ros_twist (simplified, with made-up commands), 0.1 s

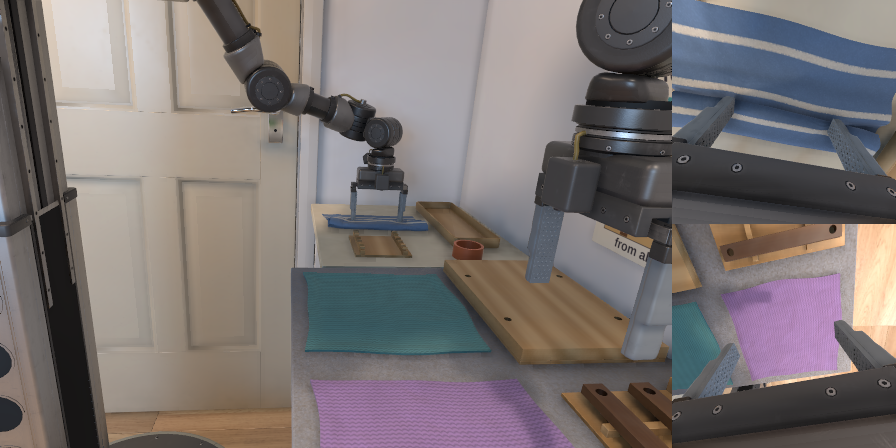R 519 -401 180, 0 0 -100, 0 -100 0, 110. L 538 342 26, 0 0 -100, 100 -9 0, 108. Base. Camera 267 -686 335, 15 94 -30, 99 -15 5

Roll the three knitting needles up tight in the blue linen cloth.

right_twist: {linear: {x: 0.000, y: 0.000, z: 0.000}, angular: {x: 0.00, y: 0.00, z: 0.00}}
right_gripper: {position: 0.110}
left_twist: {linear: {x: -0.013, y: -0.038, z: 0.062}, angular: {x: 0.00, y: 0.00, z: 0.00}}
left_gripper: {position: 0.108}
cmd_vel: {linear: {x: 0.000, y: 0.000}, angular: {z: 0.00}}
